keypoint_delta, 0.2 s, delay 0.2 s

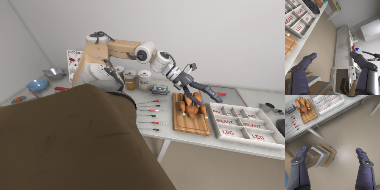R 364 233 -246, 18 85 50, 78 18 -60, 126, tips 0 -74 146, 0 74 147. L 244 297 265, 74 41 -54, 3 -82 -58, 90, tips 0 56 146, 0 -51 147. Base. Head 67 45. Camera 645, 0 70 71, 100 0 0

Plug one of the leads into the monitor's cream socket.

R500500500 L484542538534502559486470448t500488498i500520484 B500500500 E499500
